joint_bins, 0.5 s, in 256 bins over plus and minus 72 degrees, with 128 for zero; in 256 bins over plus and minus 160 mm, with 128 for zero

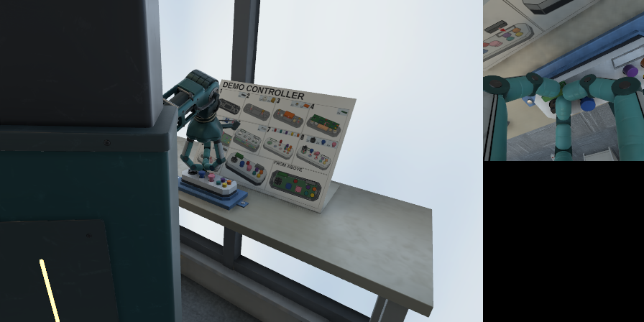R joints 42 -11 126 21 -80 150, 315 -158 48, 0 0 -100, -99 16 0, 7, tips 0 -14 137, 7 4 135, -11 7 137. Torso joints 660. Base. Camera -400 -141 376, 91 -15 -38, -14 -99 6

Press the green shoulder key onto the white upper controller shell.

128 128 127 128 129 128 0 128 126 128 127 128 128 126 129 129 128 128 128 128
